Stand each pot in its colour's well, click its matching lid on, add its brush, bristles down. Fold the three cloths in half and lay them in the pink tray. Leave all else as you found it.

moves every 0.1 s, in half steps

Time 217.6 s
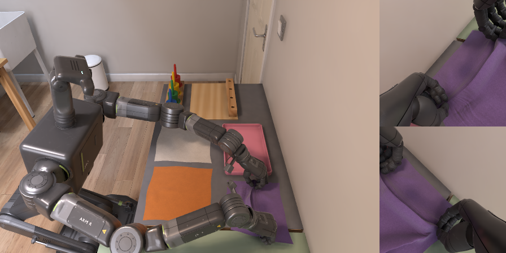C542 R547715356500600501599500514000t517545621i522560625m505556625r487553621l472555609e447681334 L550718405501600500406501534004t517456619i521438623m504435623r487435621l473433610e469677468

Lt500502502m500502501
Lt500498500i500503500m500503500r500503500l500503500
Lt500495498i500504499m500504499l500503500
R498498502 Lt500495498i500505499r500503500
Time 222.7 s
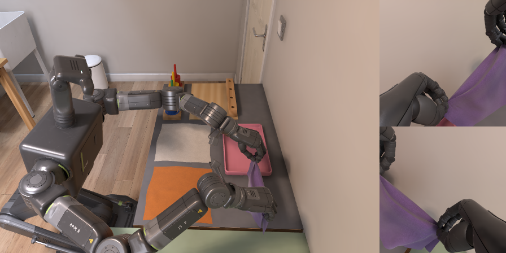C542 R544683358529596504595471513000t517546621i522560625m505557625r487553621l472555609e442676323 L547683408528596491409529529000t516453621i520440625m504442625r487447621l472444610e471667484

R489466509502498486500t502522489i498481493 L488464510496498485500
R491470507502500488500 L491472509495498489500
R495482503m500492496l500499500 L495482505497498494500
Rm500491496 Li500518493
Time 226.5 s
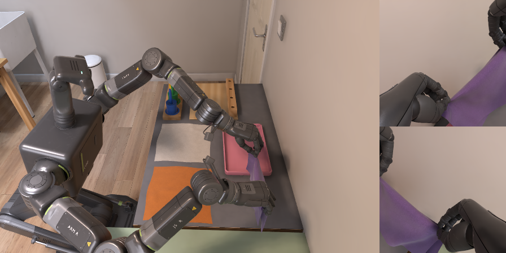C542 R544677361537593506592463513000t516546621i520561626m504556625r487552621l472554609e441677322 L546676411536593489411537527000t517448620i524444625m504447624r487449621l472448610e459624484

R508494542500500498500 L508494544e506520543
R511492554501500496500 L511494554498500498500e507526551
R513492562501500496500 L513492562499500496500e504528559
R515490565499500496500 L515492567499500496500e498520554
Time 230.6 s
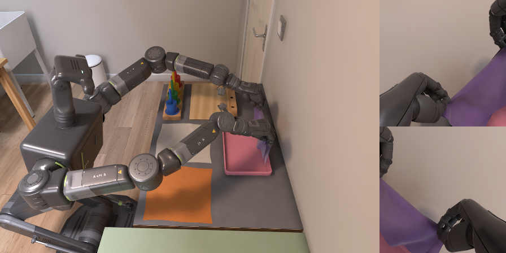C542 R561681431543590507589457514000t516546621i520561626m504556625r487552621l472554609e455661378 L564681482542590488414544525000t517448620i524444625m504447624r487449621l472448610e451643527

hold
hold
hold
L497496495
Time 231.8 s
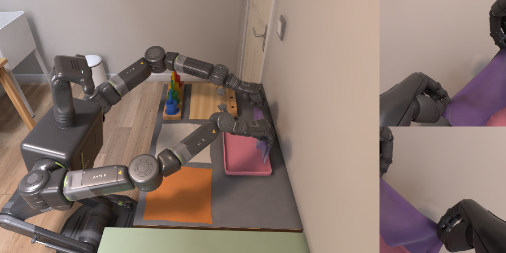C542 R561681431543590507589457514000t516546621i520561626m504556625r487552621l472554609e456661378 L564680481542590488414544525000t517448620i524444625m504447624r487449621l472448610e451643527

hold
hold
hold
Le503492490
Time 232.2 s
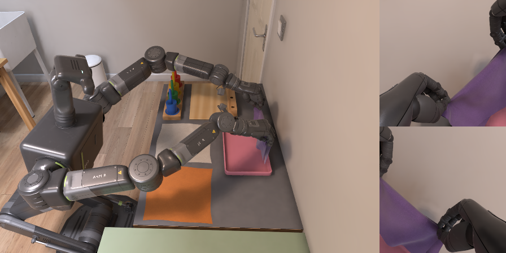C542 R561681431543590507589457514000t516546621i520561626m504556625r487552621l472554609e456661378 L564681481542590488414544525000t517448620i524444625m504447624r487449621l472448610e451643527

Le502476484
L497496495500500500500e501468480
Le501466476
Le504466474
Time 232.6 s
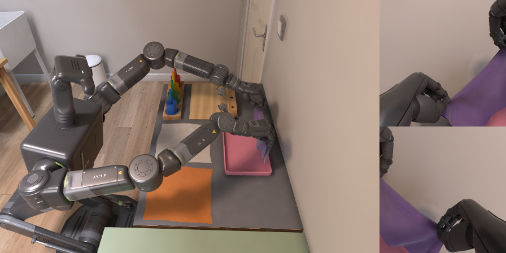C542 R561681431543590507589457514000t516546621i520561626m504556625r487552621l472554609e456661378 L564681481542590488414544525000t516448620i524444625m504447624r487449621l472448610e451636523

L496496499e501472476
Le503476476
Le502484482
hold
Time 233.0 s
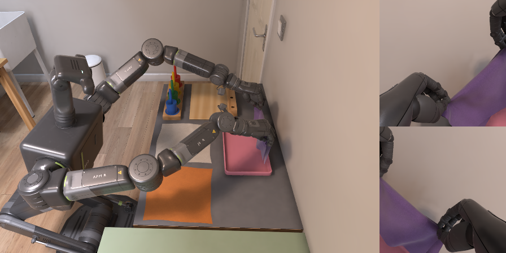C542 R561681431543590507589457514000t516546621i520561626m504556625r487552621l472554609e455661378 L564680481542590488414544525000t516448620i524444625m504447624r487449621l472448610e450630519

hold
hold
hold
hold
R496496497
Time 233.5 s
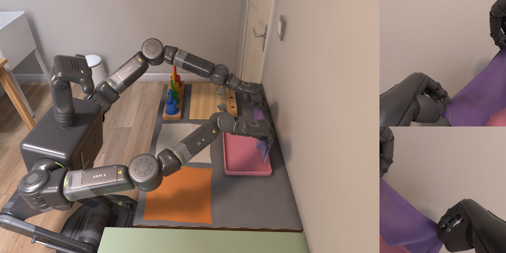C542 R561681431543590507589457514000t516546621i520561626m504556625r487552621l472554609e455661378 L564680481542590488414544525000t517448620i524444625m504447624r487449621l472448610e450630519

hold
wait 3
L496498497
R496506499 L496506499
R494516501 L494516501
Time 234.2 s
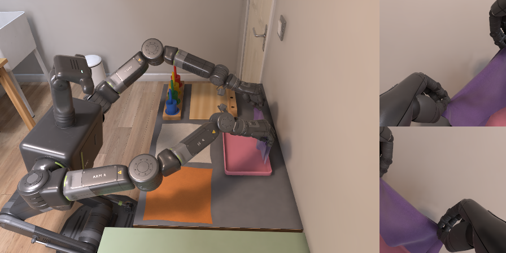C542 R561682431543590507589457514000t516546621i520561626m504556625r487552621l472554609e455661378 L564682482542590488414544525000t517448620i524444625m504447624r487449621l472448610e450630519

R494526503e500506498 L494526503
R494530501e501502494 L494530501
R492530501e501502494 L492532501
R488530500e501508492 L488530502500500502500
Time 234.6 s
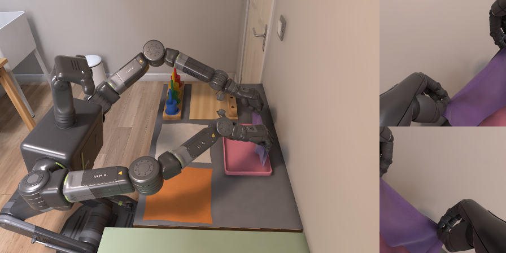C542 R560689432543590507589457514000t516546621i520561626m504556625r487552621l472554609e456662376 L563689483542590488413544525000t517448620i524444625m504447624r487449621l472448610e451632519

R482526501502498502500 L482526501
R478526501501498504500 L476528499501500504500e499520518
R478526497499500506500 L474526496501500504500e497524524
R476526499499500506500 L472526498503500505500e496528526
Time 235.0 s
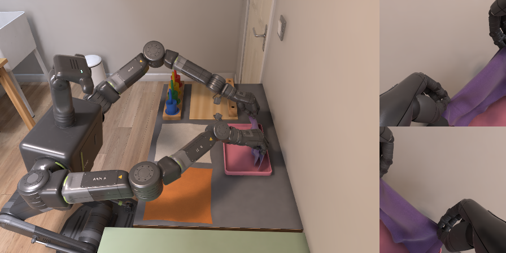C542 R557694433541591507590459514000t516546621i520561626m504556625r487552621l472554609e456664372 L560694483540591488412541525000t516448620i524444625m504447624r487449621l472448610e450635523

R474526500499500508500 L472526500503500506500e495526523
R476522499499500508500 L474522498503500508500e495524520
R484508498499500506500 L482510498
R490500499
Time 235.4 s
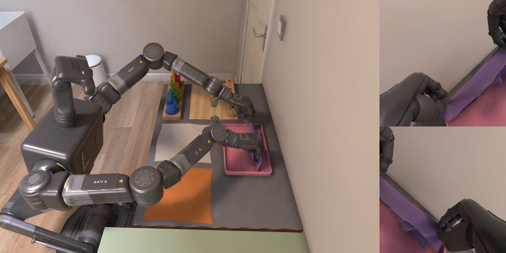C542 R553699433536593506592464514000t516546622i520561626m504556625r487552621l472554609e456667369 L555699483535593490411537526000t517448620i524444625m504447624r487449621l472448610e449639528

hold
hold
R498498498 L496498497
R498498498
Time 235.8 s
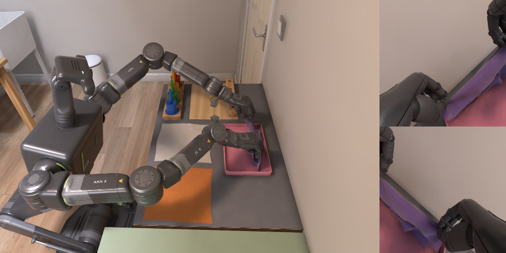C542 R553699433536593506592464514000t516546622i520561626m504556625r487552621l472554609e456666369 L555699483535593490411537526000t517448620i524444625m504447624r487449621l472448610e449639528

hold
L496494497
R498490498500500498500 L501486496
R503480496501500496500 L505474497498500498500e502508502
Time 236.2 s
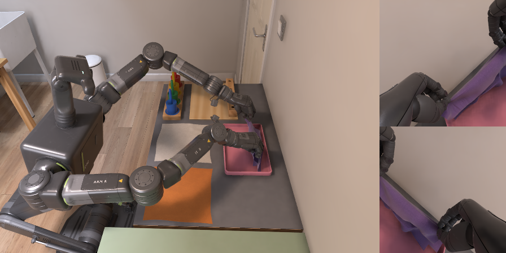C542 R553698433536593506592463515000t516546622i520561626m504556625r487552621l472554609e456666369 L555697483535593490411537526000t516448620i524444625m504447624r487449621l472448610e449639527

R506468497501500494500 L508458497499500496500e501516508
R506460499501498494500 L512448498499500494500e503518506
R508456497501498494500 L514442498499500494500e508520503
R511456495501498494500 L517444496499500494500e510516497
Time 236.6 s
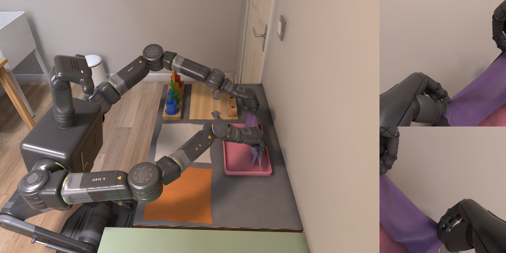C542 R556690433540591507590459515000t516546621i520561626m504556625r487552621l472554609e456663370 L559687483539591489412541525000t516448620i524444625m504447624r487449621l472448610e449642529

R512458498501498492500 L525448495499500494500e514506486
R514462498501498490500 L533452495499500496500e522502473
R521472497501498490500 L541460494499500496500e529504466
R525484497503498490500 L545468494
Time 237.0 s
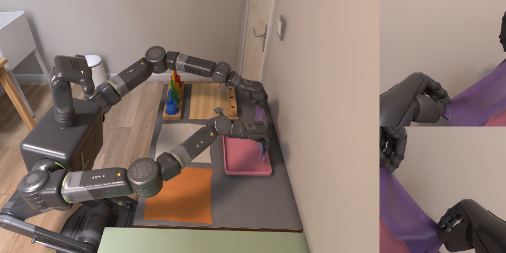C542 R560683433546589509587454516000t516546621i520561626m504556625r487552621l472554609e456661373 L567678482542590488413543525000t516448620i524444625m504447624r487449621l472448610e452642525

R524500499503496490500 L543484494
R518512501501496490500 L539498493
R510514499 L527504496i496516493
R504508499 L515500496
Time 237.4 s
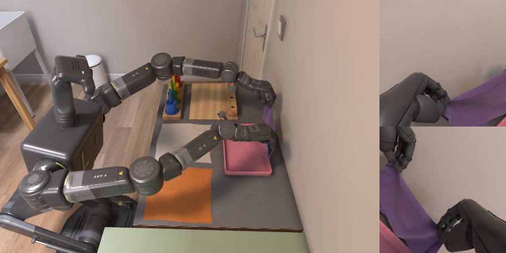C542 R565686433550586510584449518000t516546621i520561626m504556625r487552621l472554609e456663376 L575678481542590488413543525000t516448620i523444625m504447624r487449621l472448610e459647517

R498502498500500498500
L498498498
hold
L496498497
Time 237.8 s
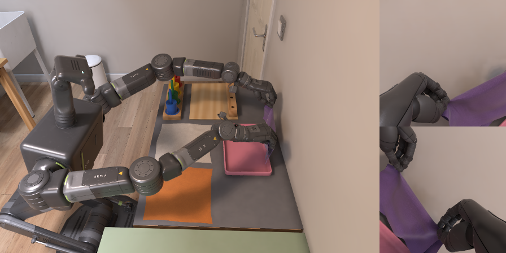C542 R565686433550586511584449518000t516546621i520561626m504556625r487552621l472554609e456663376 L576678481542590488414544525000t516448620i522443626m504447624r487449621l472448610e459647516

hold
hold
hold
R496496497
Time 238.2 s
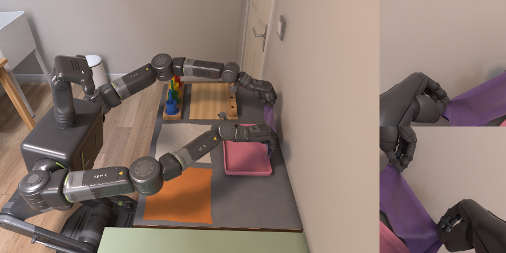C542 R565686433550586511584449518000t516546621i520561626m504556625r487552621l472554609e456663376 L576678481542590488414544525000t516448620i522443626m504447624r487449621l472448610e459647516

hold
hold
hold
hold
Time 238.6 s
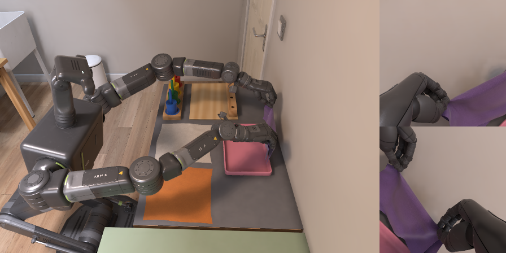C542 R565686433550586511584449518000t516546621i520561626m504556625r487552621l472554609e456663377 L576678481542590488414544525000t516448620i522443626m504447624r487449621l472448610e459647516

hold
hold
hold
hold
hold
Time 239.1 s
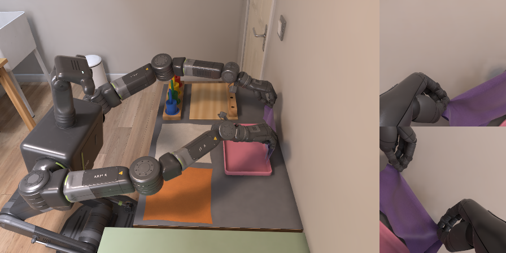C542 R565686433550586511584449518000t516546621i520561626m504556625r487552621l472554609e456663377 L576678481542590488414544525000t516448620i522443626m504447624r487449621l472448610e459647516

L496496497e504488488
Le502474482
Le498474484
Le500480484
